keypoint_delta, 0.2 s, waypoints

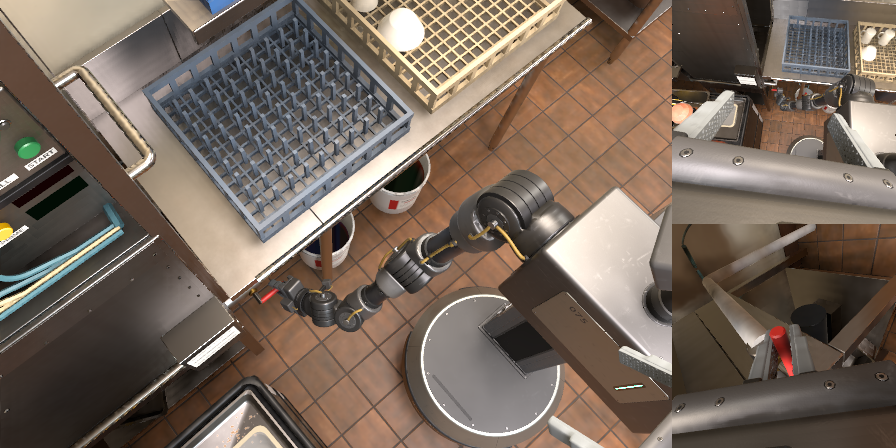R -170 1634 374, -69 59 42, 37 78 -50, 15. L 275 638 32, -55 66 51, 78 17 61, 110. Camera 2305, 0 95 33, 100 0 0

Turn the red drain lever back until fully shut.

R500503499491481514509519487 L498500500
